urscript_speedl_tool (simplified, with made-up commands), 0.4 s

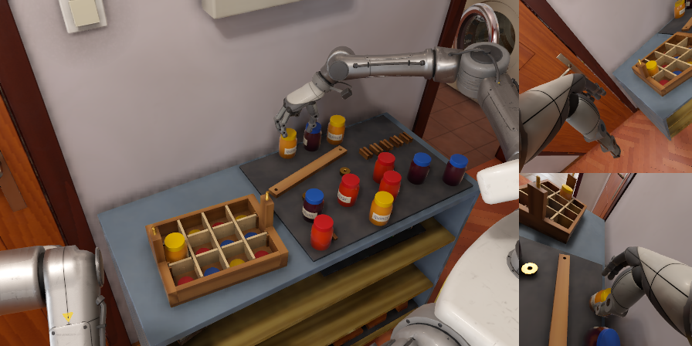R 122 809 1068, -1 100 0, -99 -1 -16, 59, tips 12 13 134, 25 88 136, 7 89 135, -11 44 71. L -316 679 426, 0 100 0, 35 0 -94, 104, tips 9 10 133, 25 -112 135, 7 -113 135, -11 -113 131. Base. Camera 944, 1 68 74, 100 -2 0

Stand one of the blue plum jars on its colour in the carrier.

right: speedl(in_tool([-0.131, -0.151, 0.020, 0.02, 0.01, -0.38]), a=5)
right: rq_move(110)
right: set_thumb([0.000, 0.000, 0.000])
right: set_index([0.000, 0.000, 0.000])
right: set_middle([0.000, 0.000, 0.000])
right: set_ring([0.000, 0.000, 0.000])
left: speedl(in_tool([0.000, 0.000, 0.000, 0.00, 0.00, 0.00]), a=5)
left: rq_move(0)
left: set_thumb([0.000, 0.000, 0.000])
left: set_index([0.000, 0.000, 0.000])
left: set_middle([0.000, 0.000, 0.000])
left: set_ring([0.000, 0.000, 0.000])
set_base([0.000, 0.000, 0.000])
